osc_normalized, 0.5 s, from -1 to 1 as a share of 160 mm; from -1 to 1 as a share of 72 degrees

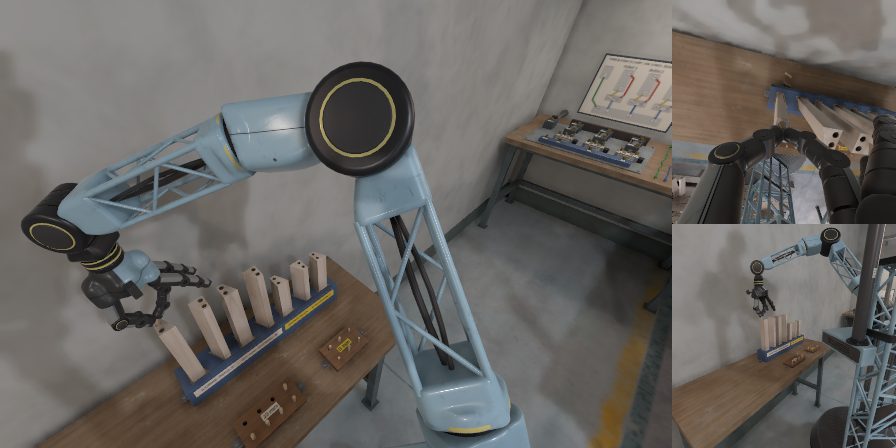R 455 534 340, 5 -5 -100, 71 -70 8, 0, tips 0 -11 176, 30 117 164, 0 8 177, -30 117 163. Base. Camera 24 192 908, 76 -10 -64, -13 -99 0

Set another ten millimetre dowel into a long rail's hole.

[0.013, -0.025, 0.197, 0.000, 0.000, 0.000, 1.00, 0.000, 0.013, -0.006, 0.000, 0.000, 0.000, 0.000, -0.019, -0.007, 0.000, -0.008, 0.005, 0.000, 0.000, 0.000]
